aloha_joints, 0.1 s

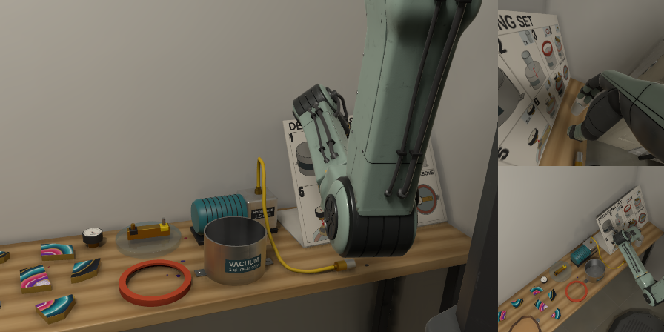R joints 29 3 103 -41 -87 81, 435 -355 152, 15 -18 -97, -37 -92 11, 68, tips 19 13 149, 31 100 150, 8 100 150, -13 48 79. Torso joints 791. Camera -235 414 578, 77 -53 -36, -56 -83 3
[0.509, 0.054, 1.792, -0.719, -1.522, 1.420, 0.59, 0.019, 0.013, 0.149, 0.031, 0.100, 0.150, 0.008, 0.100, 0.150, -0.013, 0.048, 0.079, 0.791]

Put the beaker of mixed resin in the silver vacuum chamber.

[0.596, 0.135, 1.649, -0.743, -1.535, 1.394, 0.59, 0.019, 0.012, 0.149, 0.030, 0.100, 0.150, 0.008, 0.099, 0.149, -0.013, 0.049, 0.080, 0.791]
